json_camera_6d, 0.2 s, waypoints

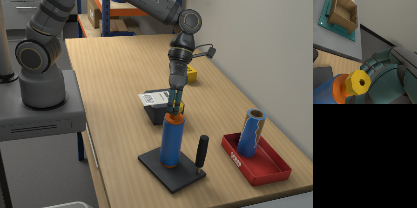R 52 2 914, -8 84 54, -25 51 -83, 48, tips 13 9 105, 20 70 106, 5 70 106. Base. Camera 707, 8 -84 -54
{"arm": {"position": [0.052, 0.002, 0.914], "rotation": [0.965, 0.200, -0.170, -0.251, 0.506, -0.825], "gripper": 0.048, "thumb": [0.013, 0.009, 0.105], "index": [0.020, 0.070, 0.106], "middle": [0.005, 0.070, 0.106]}, "base": [0.000, 0.000, 0.000]}

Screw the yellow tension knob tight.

{"arm": {"position": [0.052, 0.002, 0.915], "rotation": [0.937, -0.122, 0.328, 0.340, 0.532, -0.775], "gripper": 0.048, "thumb": [0.013, 0.009, 0.105], "index": [0.020, 0.070, 0.106], "middle": [0.005, 0.070, 0.106]}, "base": [0.000, 0.000, 0.000]}
